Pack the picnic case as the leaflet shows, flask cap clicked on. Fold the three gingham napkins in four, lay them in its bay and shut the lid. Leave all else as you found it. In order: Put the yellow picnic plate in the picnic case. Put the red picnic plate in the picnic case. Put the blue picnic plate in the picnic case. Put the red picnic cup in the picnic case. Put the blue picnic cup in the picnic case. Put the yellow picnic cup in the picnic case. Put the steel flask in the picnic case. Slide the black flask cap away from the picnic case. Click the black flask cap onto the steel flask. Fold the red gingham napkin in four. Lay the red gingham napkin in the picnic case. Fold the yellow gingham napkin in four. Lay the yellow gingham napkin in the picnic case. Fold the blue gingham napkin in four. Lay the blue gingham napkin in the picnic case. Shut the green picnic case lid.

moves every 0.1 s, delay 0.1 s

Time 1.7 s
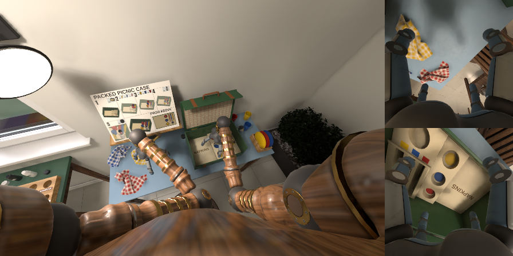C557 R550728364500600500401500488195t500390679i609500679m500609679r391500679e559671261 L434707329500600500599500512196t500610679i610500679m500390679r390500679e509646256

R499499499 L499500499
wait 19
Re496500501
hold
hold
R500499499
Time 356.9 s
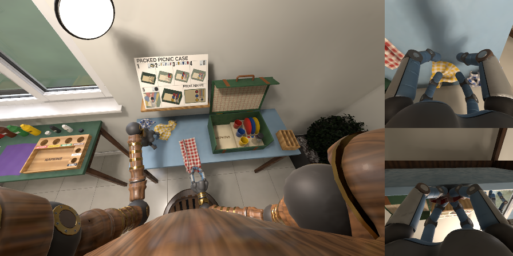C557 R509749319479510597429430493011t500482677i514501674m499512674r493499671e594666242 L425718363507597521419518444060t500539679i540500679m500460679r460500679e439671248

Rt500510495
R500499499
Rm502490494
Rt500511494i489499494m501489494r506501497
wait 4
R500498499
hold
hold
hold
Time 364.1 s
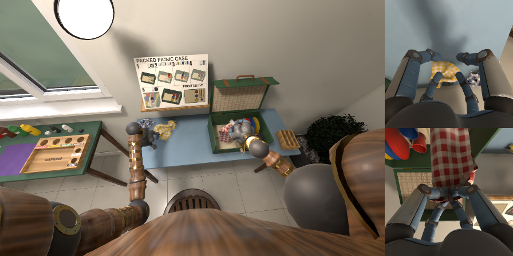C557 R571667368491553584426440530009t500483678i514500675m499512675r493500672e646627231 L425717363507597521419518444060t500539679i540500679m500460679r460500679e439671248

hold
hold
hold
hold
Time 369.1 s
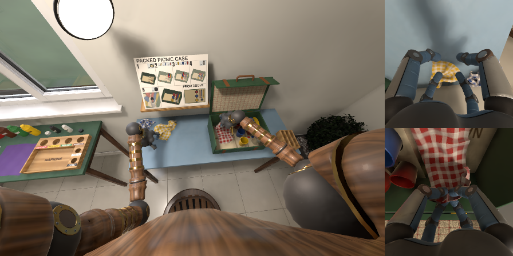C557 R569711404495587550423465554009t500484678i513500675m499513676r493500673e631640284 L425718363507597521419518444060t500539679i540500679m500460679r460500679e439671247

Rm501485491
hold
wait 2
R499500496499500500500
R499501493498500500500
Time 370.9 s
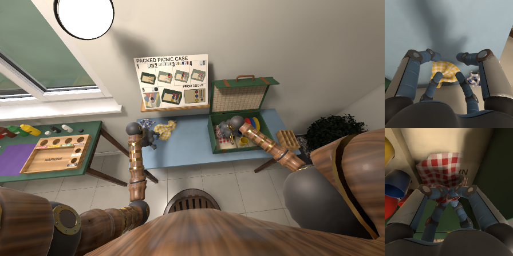C557 R567720384496594533423476559009t500484678i513500675m499513676r493500673e632641278 L425718363507597521419518444060t500539679i540500679m500460679r460500679e439671247

R499505491
R499503494499500500500
R499501496
R499500498
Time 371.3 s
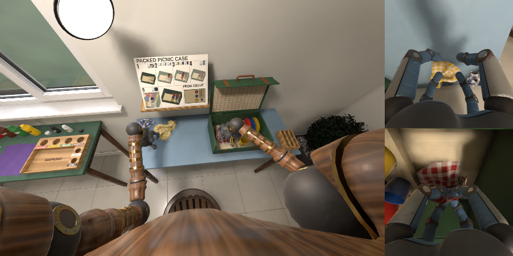C557 R567723381497595531423478560009t500484678i513500675m499513676r493500673e632641277 L425718363507597521419518444060t500539679i540500679m500460679r460500679e439671247

hold
hold
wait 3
R499494500501500500500e503497503
R499489500503500500500
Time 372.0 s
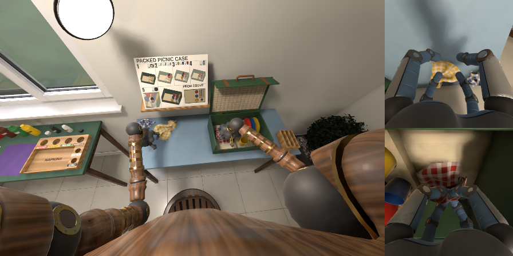C557 R567723381497595531423478560009t500484678i513500675m499513676r493500673e632641277 L425718363507597521419518444060t500539679i540500679m500460679r460500679e439671247

R500484500505500500500
R500479501506500501500
R500473502508500501500
R500468503510500501500
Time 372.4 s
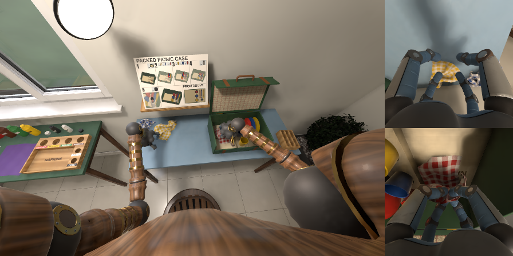C557 R567717382497593536423474559009t500484678i513500675m499513676r493500673e635640274 L425718363507597521419518444060t500539679i540500679m500460679r460500679e439671247

R501463502511500501500
R501460500513500501500t500514492i484500490m501483489r512500493e510495481
R501460493515500501500e510495472
R501461486515500502500t500517490i480500487m501479486r516500490e508496463
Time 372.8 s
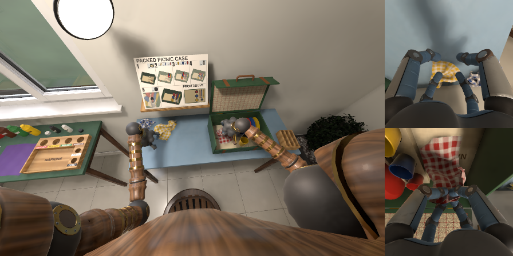C557 R568700384495585552424463553009t500484678i513500675m499513676r493500673e638638267 L425717363507597521419518444060t500539679i540500679m500460679r460500679e439671247

R501461482515500502500t500520487i476500483m501475482r520500486e506497459
R501462482516500502500t500523485i473501480m501471479r523499483e504497458
R501462482516500502500t500525482i469501476m501467475r527499479e502496457
R501463481516500501500t500528480i466501473m501464472r530499476e499496456
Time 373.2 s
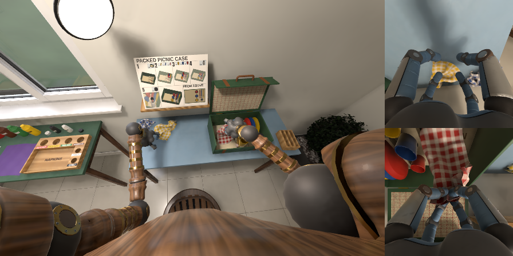C557 R568685379493573568425451544008t500485678i513499675m499512675r493501673e641637249 L425718363507597521419518444060t500539679i540500679m500460679r460500679e439671247

R501467479516500501500
R501471477516500502500
R502473474516500502500m501465471
R503476471515500502500
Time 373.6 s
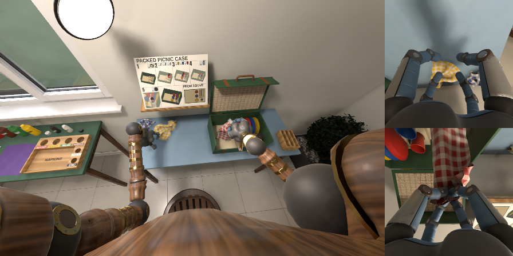C557 R569669371492554584426441531007t500485677i512499675m499512675r493501673e639635227 L425718363507597521419518444060t500539679i540500679m500460679r460500679e439671248

R503484470514499501500e484487444
R502491469512499501500e480487446
R502496469510500501500e469490444
R502499469509500501500e465490446
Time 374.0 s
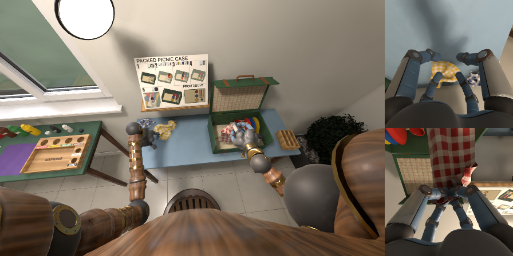C557 R571659357491533594427433516007t500485677i512499675m499512675r493501673e631630202 L425718363507597521419518444060t500539679i540500679m500460679r460500679e439671248

R502502469508499501500e463488449
R502510474506499501500e456495457
R501518482504500501500
R500521490t500526481i468501474m501466473r529499477
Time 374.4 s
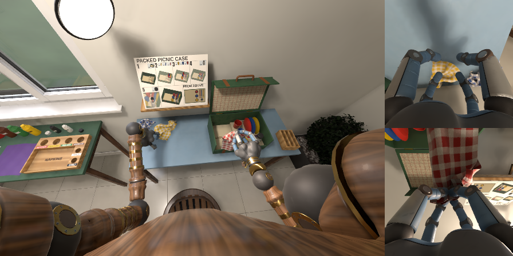C557 R572659346491522597428431509007t500485677i512499675m499512675r493501673e613626180 L425718363507597521419518444060t500539679i540500679m500460679r460500679e439671248

R500520495500499500500t500521486i474501481m501472480r523499484
R501517497499499500500t500516491i482501488m501480487r515499491
R501513498t500512493i487501492m501485491r510499494
R500507498
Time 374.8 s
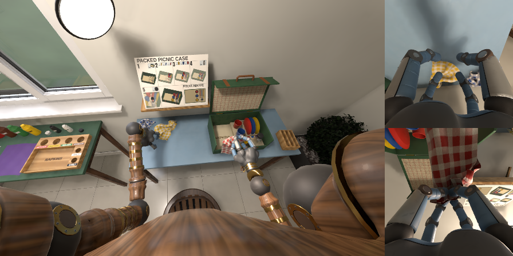C557 R572669342490520597428431507008t500485678i513499675m499512676r493501673e600629175 L425718363507597521419518444060t500539679i540500679m500460679r460500679e439671248

hold
hold
R500499499
hold
